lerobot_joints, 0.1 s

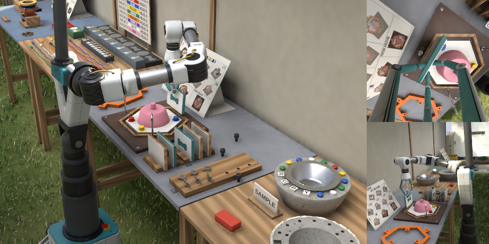R joints 103 27 -87 92 -82 96 68, 514 -13 147, 0 0 -100, -100 3 0, 21, tips 0 -11 200, 18 9 199, -17 9 198. Torso joints 309. Base. Camera -640 -1871 1138, 48 74 -47, 84 -55 -1
{"j1.pos": 102.5, "j2.pos": 26.8, "j3.pos": -87.4, "j4.pos": 91.9, "j5.pos": -82.4, "j6.pos": 96.0, "j7.pos": 67.6, "grip.pos": 12, "thumb_x.pos": 0.0, "thumb_y.pos": -11.1, "thumb_z.pos": 199.7, "index_x.pos": 18.1, "index_y.pos": 8.6, "index_z.pos": 199.1, "middle_x.pos": -16.9, "middle_y.pos": 9.2, "middle_z.pos": 198.5, "t1.pos": 308.8, "forward.pos": 0.0, "left.pos": 0.0, "turn_left.pos": 0.0}

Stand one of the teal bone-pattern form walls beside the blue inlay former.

{"j1.pos": 101.9, "j2.pos": 26.6, "j3.pos": -89.2, "j4.pos": 95.4, "j5.pos": -87.0, "j6.pos": 93.8, "j7.pos": 71.8, "grip.pos": 3, "thumb_x.pos": 0.0, "thumb_y.pos": 0.2, "thumb_z.pos": 195.9, "index_x.pos": 17.3, "index_y.pos": 0.4, "index_z.pos": 197.6, "middle_x.pos": -15.5, "middle_y.pos": 0.5, "middle_z.pos": 196.7, "t1.pos": 308.8, "forward.pos": 0.0, "left.pos": 0.1, "turn_left.pos": 0.0}
